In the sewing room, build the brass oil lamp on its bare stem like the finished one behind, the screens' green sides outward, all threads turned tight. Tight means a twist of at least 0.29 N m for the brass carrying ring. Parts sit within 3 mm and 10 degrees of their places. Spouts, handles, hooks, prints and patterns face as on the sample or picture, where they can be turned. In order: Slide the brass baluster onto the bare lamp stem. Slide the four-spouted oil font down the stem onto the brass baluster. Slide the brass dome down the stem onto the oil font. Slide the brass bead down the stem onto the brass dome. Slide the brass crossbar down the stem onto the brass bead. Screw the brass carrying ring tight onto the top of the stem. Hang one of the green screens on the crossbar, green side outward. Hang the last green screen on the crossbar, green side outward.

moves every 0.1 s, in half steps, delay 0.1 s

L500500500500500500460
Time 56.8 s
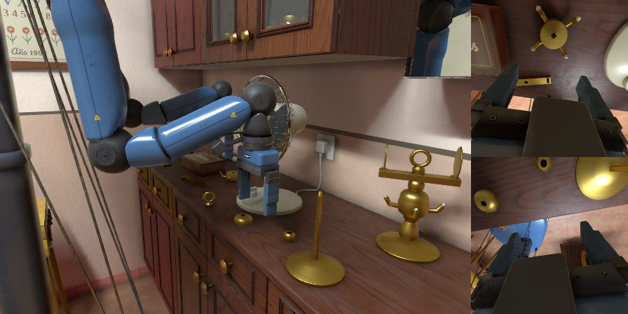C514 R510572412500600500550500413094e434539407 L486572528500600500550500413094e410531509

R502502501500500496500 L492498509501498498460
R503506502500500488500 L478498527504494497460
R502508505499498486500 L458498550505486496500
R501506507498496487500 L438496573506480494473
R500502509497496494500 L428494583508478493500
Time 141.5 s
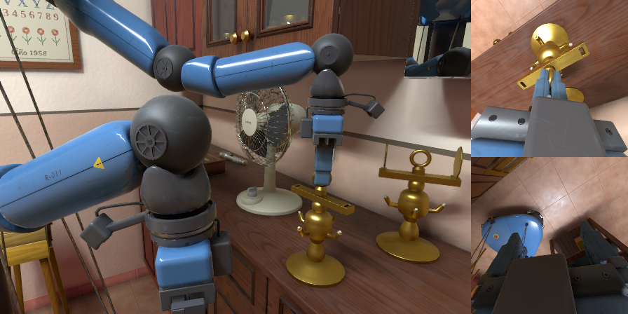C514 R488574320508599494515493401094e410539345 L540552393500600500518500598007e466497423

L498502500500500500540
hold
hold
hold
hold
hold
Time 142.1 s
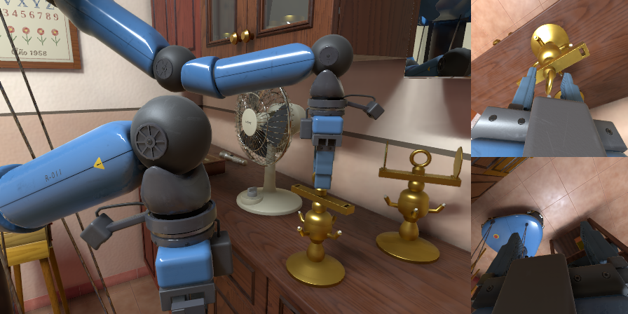C514 R488574320508599494515493401094e410539345 L540552393500600500518500598041e466498423

hold
hold
L500498500500478500500
L500498500498436500500
L500498500498406500500
L500500502500398500500
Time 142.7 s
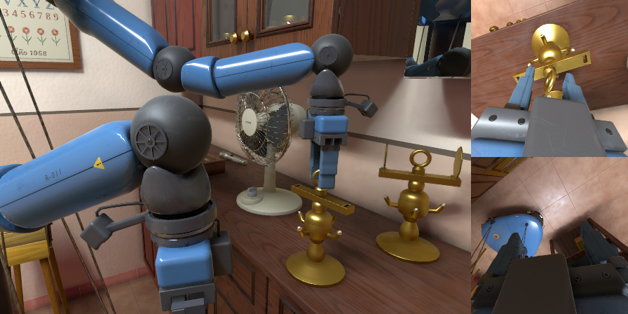C514 R488574320508599494515493401094e410539345 L540552393500600499486501599047e466498423

L500500502500396500500
L500500500500396500500
L500498500500398502500
L500498500500398502500
L500500500500398500500
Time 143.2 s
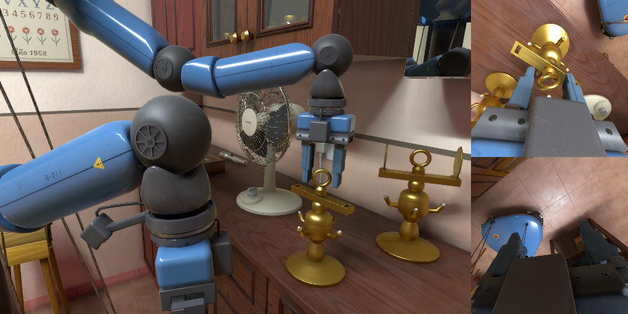C514 R488574320508599494515493401094e410539345 L540552393500600500415500553047e466498423

L498500500500396500500
L498498500500396500500
L500498500500398500500
L500500500500398500500
L500500500498396500500
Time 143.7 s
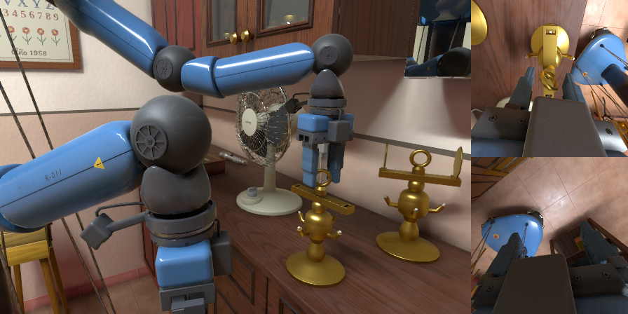C514 R488574320508599494515493401094e410539345 L540552393500600500413500450047e466498423

L500500500498396500500
L500500500500398500500
L498498500500398502500
L498498500500398500500
L500500502500396500500
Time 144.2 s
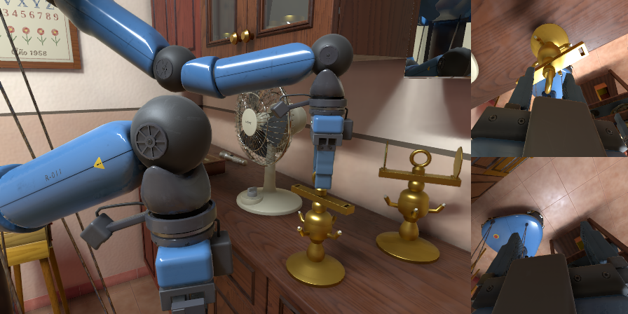C514 R488574320508599494515493401094e410539345 L540552393500600500493500400047e466498423

L500500500498396500500
L500498500498398500500
L500500500500398500500
L500500500500398502500
L500500500500396500500
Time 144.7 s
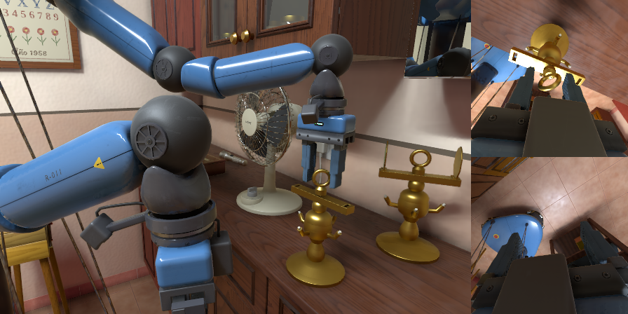C514 R488574320508599494515493401094e410539345 L540552393500600500572500431047e466498423

L500498500500396500500
L498500500498398500500
L500498500498398500500
L500500502500396500500
L500500500500396500500
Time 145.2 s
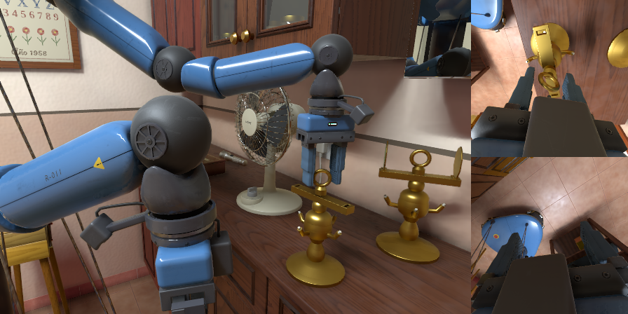C514 R488574320508599494515493401094e410539345 L540552393500600499595500530047e466498423

L498500500500398500500
L498498500500420500460
L500498500500462500460
L500500500500492500460
hold
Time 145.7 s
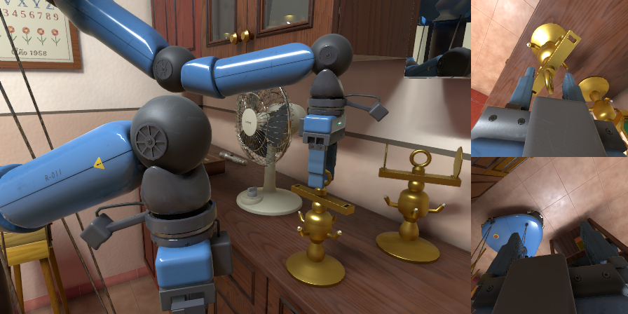C514 R488574320508599494515493401094e410539345 L540552393500600500557500582038e466498423

L500500500500500500469
hold
hold
hold
L500498500500524500500
L500500500500564500500
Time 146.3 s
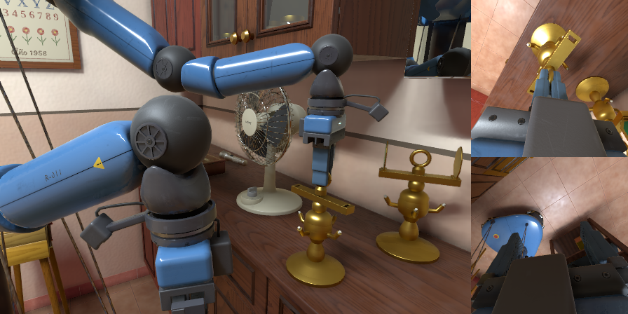C514 R488574320508599494515493401094e410539345 L540552393500600500557500582007e466498423

L500500500500592500500
L500500500500602500500
L500500500500604500500
L500500500500604500500
L500500500500602498500
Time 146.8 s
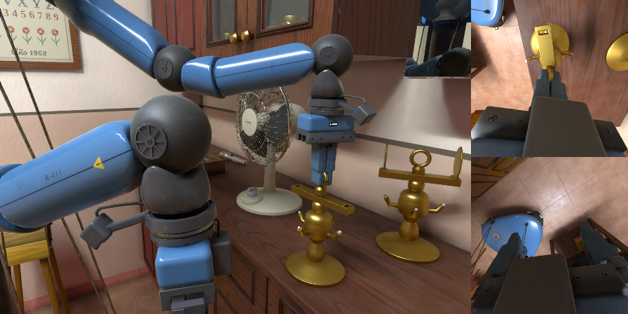C514 R488574320508599494515493401094e410539345 L540552393500600500599500516007e466497423

L500500500500602498500
L500500500500604498500
L498500500500604498500
L498500500500602498500
L498500500500602498500
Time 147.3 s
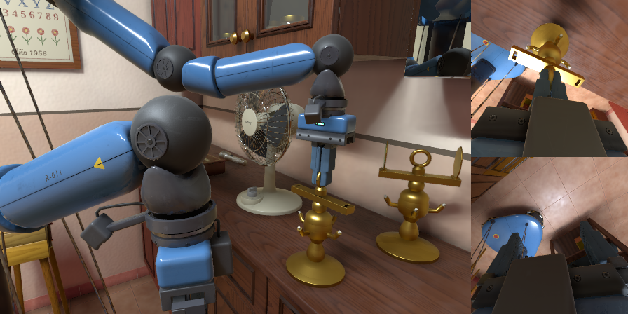C514 R488574320508599494515493401094e410539345 L540552393500600500575500434007e466497423

L498500500500604498500
L498500500500604498500
L498500500500602498500
L498500500500602498500
L498500500500604498500
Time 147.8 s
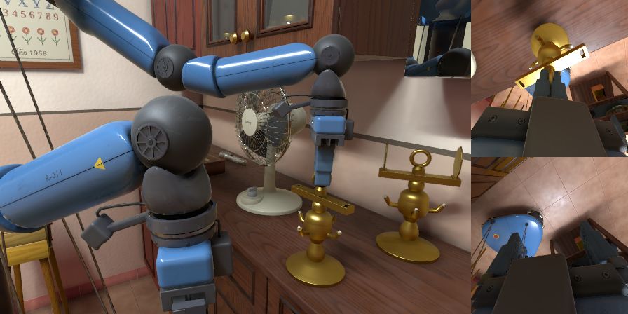C514 R488574320508599494515493401094e410539345 L540552393499600500478500402007e467497423

L498500500498604498500
L498500500498602498500
L500500500498602498500
L500500500498604498500
L500500500498604498500
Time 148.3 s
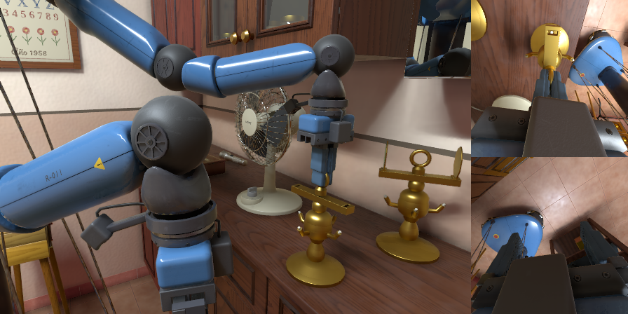C514 R488574319508599494515493401094e410539345 L540552393500600500407500463007e467497423

L500500500498604498500
L500500500498602500500
L500500500498602500500
L500500502498604500500
L500500502498604500500
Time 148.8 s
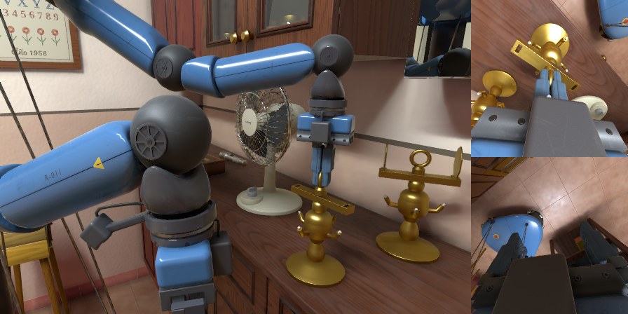C514 R488574320508599494515493401094e410539345 L540552393500600501418500557007e466497423

L500500500498602500500
L500500500500602500500
L500500500500604500500
L500500500500580500500
L500500500500538500500
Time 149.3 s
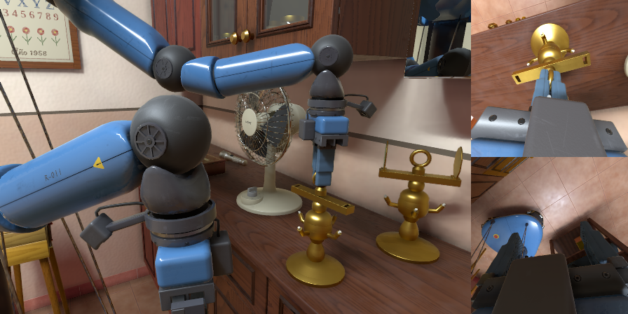C514 R488574320508599494515493401094e410539345 L540552393500600500501500600007e466498423

hold
hold
L500500500500500500540
hold
hold
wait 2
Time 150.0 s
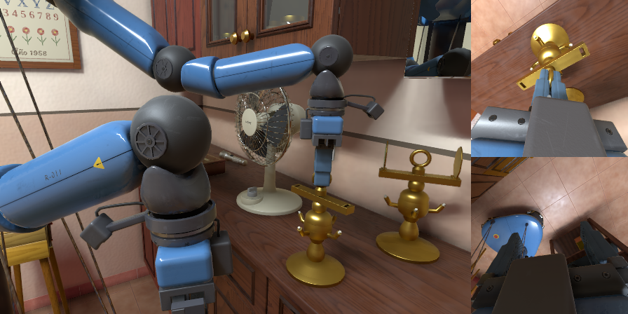C514 R488574320508599494515493401094e410539345 L540552393500600500518500598009e466498423

hold
hold
hold
L500498500500492500500
L500498500500456500500
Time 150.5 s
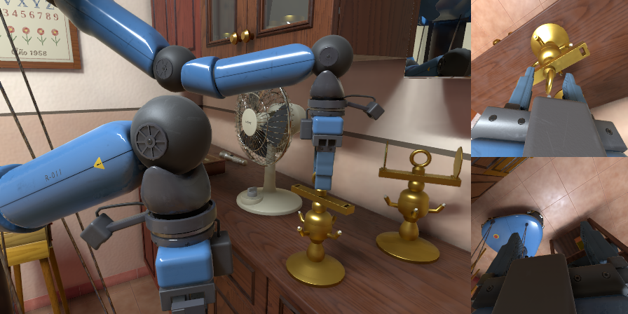C514 R488574320508599494515493401094e410539345 L540552393500600500518500598047e466498423

L500500500498418500500
L498500502498402500500
L498500502500398500500
L500498500500396502500
L500498500500396502500
